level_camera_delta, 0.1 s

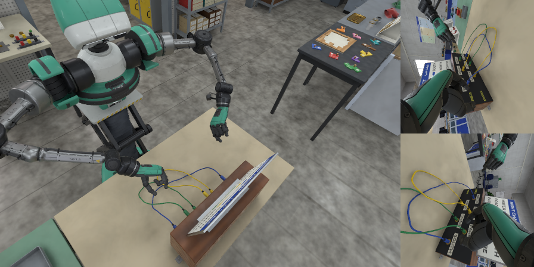R -81 813 362, 39 77 -50, 79 0 61, 19, tips 15 23 124, 15 71 125, 7 43 74, -10 40 66, -21 39 60. L 180 803 627, 47 77 -43, 66 2 75, 19, tips 15 -23 124, 15 -71 126, 7 -44 74, -10 -40 66, -21 -39 59. Base. Camera 991, 7 78 62, 100 -9 0

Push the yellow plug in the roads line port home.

R448492475500505500499t500499500i499501500m500500500r500500500l500500500 L493492526500489500499t500500500i500500500m500500500r500500500l501500499 B500500500
